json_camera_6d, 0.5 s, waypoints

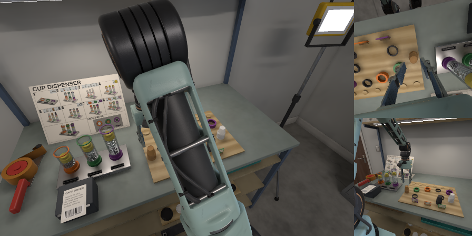R -118 95 748, 0 76 65, -90 28 -33, 49. Base. Camera 691, 0 -76 -65
{"arm": {"position": [-0.118, 0.095, 0.748], "rotation": [0.435, 0.582, -0.687, -0.901, 0.283, -0.330], "gripper": 0.049}, "base": [0.000, 0.000, 0.000]}

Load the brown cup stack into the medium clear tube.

{"arm": {"position": [-0.120, 0.135, 0.779], "rotation": [0.434, 0.584, -0.686, -0.901, 0.284, -0.329], "gripper": 0.049}, "base": [0.000, 0.000, 0.000]}
